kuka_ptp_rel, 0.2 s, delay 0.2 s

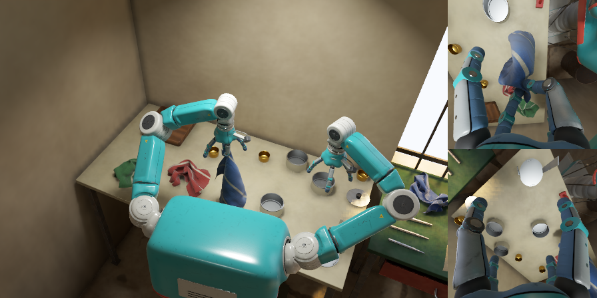R joints 109 82 -65 109 -58 110 147, 375 -306 340, 0 -1 -100, 0 100 -1, 126, tips 0 -73 123, 72 0 123, 0 72 123, -72 0 123. L joints 110 40 -50 96 -64 115 -60, 365 78 355, -1 0 -100, -87 -50 1, 0, tips 0 10 121, 75 0 122, 0 -1 124, -75 0 122. Torso joints 335. Base. Camera -679 -217 1460, 68 20 -71, 28 -96 0

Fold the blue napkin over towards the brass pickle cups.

; hold
